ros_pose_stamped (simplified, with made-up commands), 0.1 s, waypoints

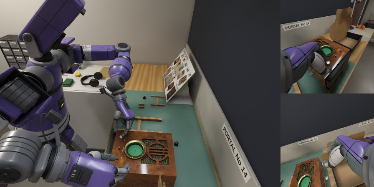R 420 -390 1253, 35 62 -71, 87 -50 -1, 17, tips 15 24 125, 15 69 126, 6 44 74, -10 40 66. L 367 -133 1072, -25 -45 -86, -87 49 0, 14, tips 15 -26 124, 15 -68 125, 7 -44 74, -10 -40 66. Base. Camera 483 -619 1641, -5 81 -58, 100 7 2
right_pose: {position: {x: 0.4202, y: -0.3897, z: 1.2534}, orientation: {x: -0.800, y: -0.463, z: -0.330, w: 0.195}}
right_gripper: {position: 0.0174}
right_thumb: {thumb_x: 0.0148, thumb_y: 0.0238, thumb_z: 0.1246}
right_index: {index_x: 0.0155, index_y: 0.0688, index_z: 0.1257}
right_middle: {middle_x: 0.0063, middle_y: 0.0436, middle_z: 0.0742}
right_ring: {ring_x: -0.0100, ring_y: 0.0404, ring_z: 0.0658}
left_pose: {position: {x: 0.3671, y: -0.1328, z: 1.0723}, orientation: {x: 0.484, y: -0.833, z: 0.135, w: 0.230}}
left_gripper: {position: 0.0142}
left_thumb: {thumb_x: 0.0148, thumb_y: -0.0264, thumb_z: 0.1240}
left_index: {index_x: 0.0148, index_y: -0.0675, index_z: 0.1254}
left_middle: {middle_x: 0.0067, middle_y: -0.0437, middle_z: 0.0743}
left_ring: {ring_x: -0.0099, ring_y: -0.0404, ring_z: 0.0660}
base: {forward: 0.0000, left: 0.0000, turn_left: 0.000}

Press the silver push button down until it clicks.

right_pose: {position: {x: 0.4202, y: -0.3902, z: 1.2538}, orientation: {x: -0.799, y: -0.466, z: -0.329, w: 0.191}}
right_gripper: {position: 0.0175}
right_thumb: {thumb_x: 0.0152, thumb_y: 0.0238, thumb_z: 0.1247}
right_index: {index_x: 0.0153, index_y: 0.0690, index_z: 0.1257}
right_ring: {ring_x: -0.0100, ring_y: 0.0404, ring_z: 0.0659}
left_pose: {position: {x: 0.3581, y: -0.1259, z: 1.0759}, orientation: {x: 0.496, y: -0.853, z: 0.080, w: 0.141}}
left_gripper: {position: 0.0139}
left_thumb: {thumb_x: 0.0146, thumb_y: -0.0262, thumb_z: 0.1240}
left_index: {index_x: 0.0156, index_y: -0.0670, index_z: 0.1254}
left_middle: {middle_x: 0.0066, middle_y: -0.0440, middle_z: 0.0746}
left_ring: {ring_x: -0.0099, ring_y: -0.0406, ring_z: 0.0659}
base: {forward: -0.0002, left: -0.0008, turn_left: 0.000}
